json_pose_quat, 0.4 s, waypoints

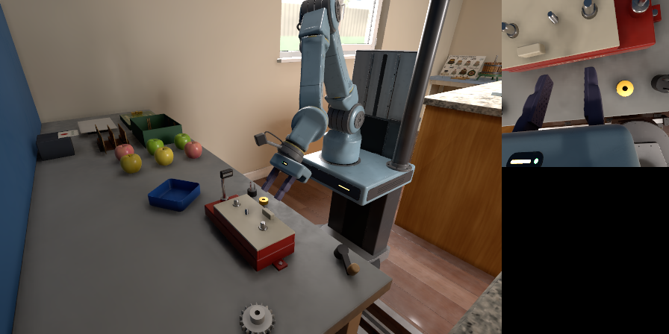R 575 191 885, 67 1 -74, 0 -100 -1, 41. Camera 934 658 1214, -50 -76 -42, -83 55 -1
{"arm": {"position": [0.575, 0.191, 0.885], "rotation": [0.004, -0.932, 0.000, -0.361], "gripper": 0.041}}

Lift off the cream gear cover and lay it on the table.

{"arm": {"position": [0.593, 0.235, 0.897], "rotation": [0.001, -0.933, 0.002, -0.361]}}
